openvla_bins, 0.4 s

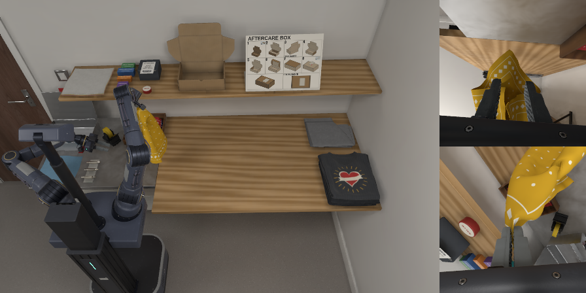R -439 -222 1710, 3 11 99, -48 87 -8, 3. L -693 6 1988, 90 30 32, 2 -76 65, 30. Base. Camera 2449, -3 -66 -75

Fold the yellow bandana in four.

129 128 129 128 128 128 1 128 128 128 128 128 128 70 128 128 128
